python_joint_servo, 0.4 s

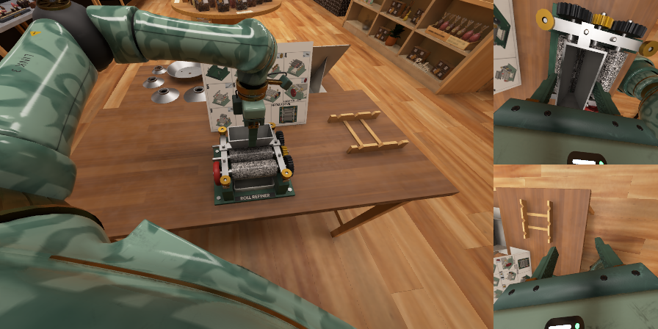R joints 120 66 -85 98 -128 118 35, 524 -383 1147, 34 0 -94, -63 -75 -22, 71. L joints 110 38 -101 106 129 -102 39, 474 159 983, -1 1 -100, -86 -51 0, 68. Torso joints 294. Base. Camera 150 29 1319, 53 23 -82, 40 -92 0
right.servo_j([2.086, 1.144, -1.483, 1.716, -2.242, 2.054, 0.610])
right.gripper.move(0.071)
left.servo_j([1.922, 0.661, -1.759, 1.852, 2.253, -1.774, 0.684])
left.gripper.move(0.068)
torso.move(0.294)
base.move(0.000, 0.000, 0.000)

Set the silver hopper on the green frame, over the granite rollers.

right.servo_j([2.086, 1.145, -1.483, 1.717, -2.242, 2.054, 0.610])
left.servo_j([1.995, 0.666, -1.753, 1.866, 2.340, -1.818, 0.708])
